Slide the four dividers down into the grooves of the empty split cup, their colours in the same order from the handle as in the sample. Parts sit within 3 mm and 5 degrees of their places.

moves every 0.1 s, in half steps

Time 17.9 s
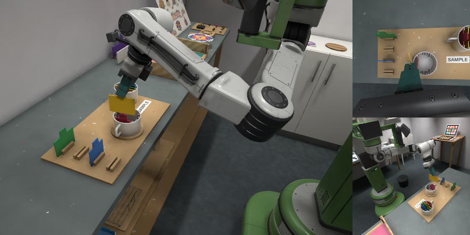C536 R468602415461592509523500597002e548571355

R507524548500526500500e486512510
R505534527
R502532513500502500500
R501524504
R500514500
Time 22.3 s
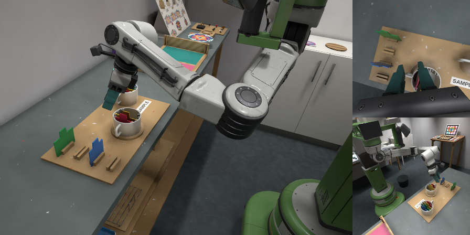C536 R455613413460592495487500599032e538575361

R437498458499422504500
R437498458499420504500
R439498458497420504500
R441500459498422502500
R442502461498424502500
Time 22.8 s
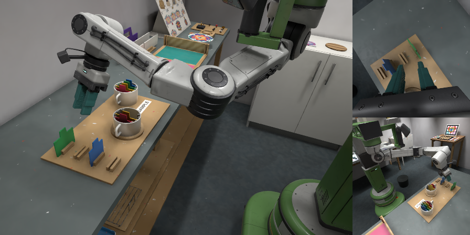C536 R439613402472591468424500565032e522571373

R444508463498438502500
R447514466498456502500
R462520475498476502500
R480522488498490500500
R493516495
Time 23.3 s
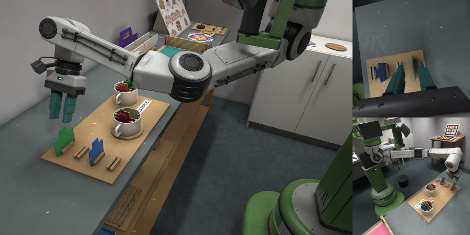C536 R428617395485590459406500534032e512570385

hold
hold
hold
R500514500
R500528500500500500484e502510500
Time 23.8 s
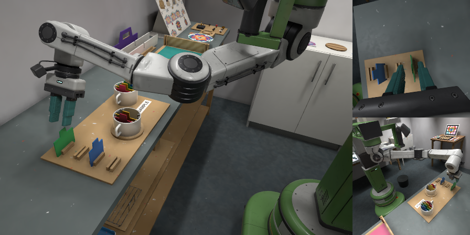C536 R428620395485590459406500535032e512571385

R500538500e504512499
R500536500
R502530500
R502520502
R500510500
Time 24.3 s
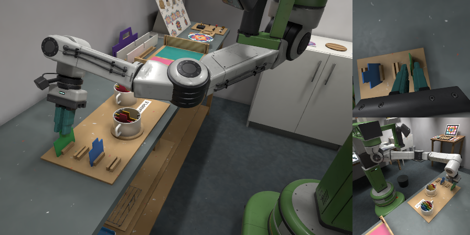C536 R428627395485590459406500534016e512574386

hold
R500500500
R500500500500500502484
hold
hold
hold
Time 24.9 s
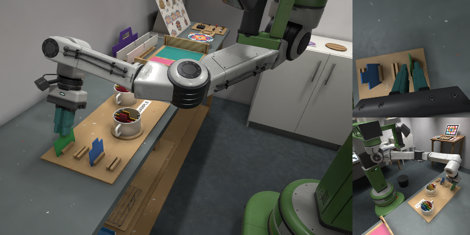C536 R427628395485590459406500534012e513575385

hold
hold
R502498500
hold
hold
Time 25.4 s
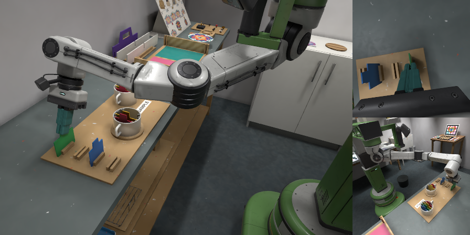C536 R428627395485590459406500534002e513575385

hold
R500484500
R500468500500502500500
R502446502500504500500
R504432503500510498500
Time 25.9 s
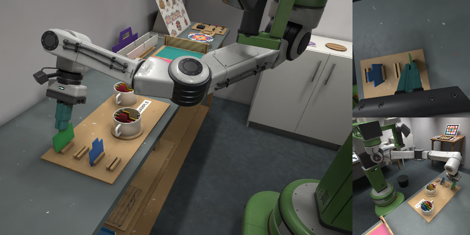C536 R428621395484590459407500536002e513572385

R510422510500530498500
R523422518500552500500e533488455
R539434530500566500500e549504442
R554452540500574500500
R564472548500578500500e562504438
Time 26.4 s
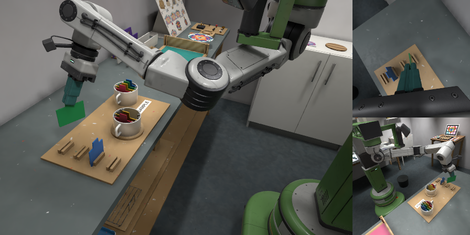C536 R435603401467590471434500575002e522569373

R570488552500580498500e563506443
R573498554500580498500e562514450
R575502557502578498500
R577502555502578498500
R579504555500576498500
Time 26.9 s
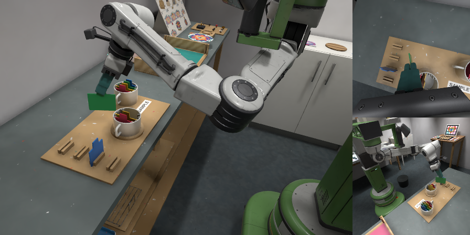C536 R455602415456590500500500600002e538573361

R578508553500564498500
R573514548502546498500
R553526534502526498500
R529534520
R513534508
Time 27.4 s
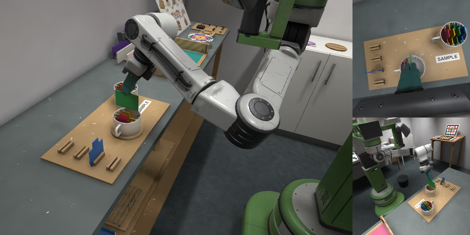C536 R470607425459590515535500594002e546580358

R504526503
R500514500500500500500
R500506500
R500500500
hold
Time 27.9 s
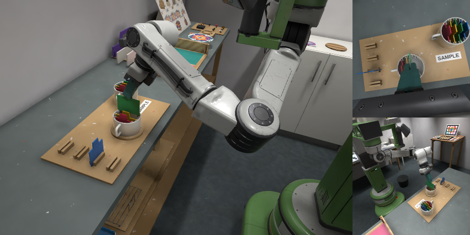C536 R470610426459590515535500594002e547582358

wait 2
R500502500
R500508500
R500512500
R500514500
R500520500
